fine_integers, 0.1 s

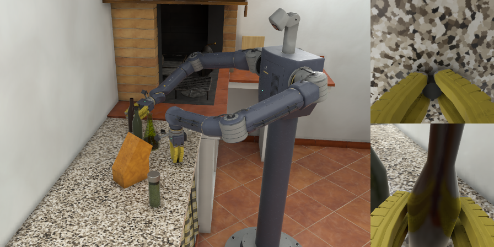R 729 -420 94, 82 51 -24, 53 -85 0, 48. L 600 -9 10, 0 0 -100, -7 -100 0, 7. Camera 1109 1441 932, -32 -85 -42, -93 36 0
72911,-42041,9421,-21549,-6136,-16834,4789,59977,-897,1018,-31375,1172,6,667

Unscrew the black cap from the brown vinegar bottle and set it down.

72825,-41995,9021,-21546,-6114,-16850,3849,59999,-929,843,-31379,1154,7,61
